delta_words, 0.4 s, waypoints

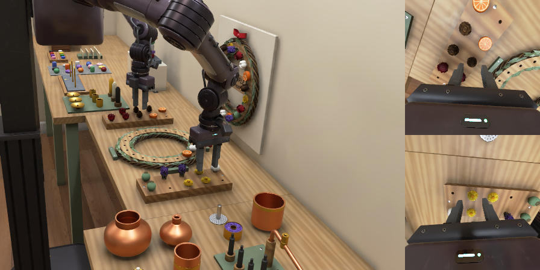R 55 577 1115, 0 100 0, -85 0 -53, 42. L -204 578 1591, 0 100 0, 79 0 -61, 38. Base. Camera 664, 3 40 92, 100 -7 0

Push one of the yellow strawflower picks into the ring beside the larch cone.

R right 0 L down 39 away 1 B500500500
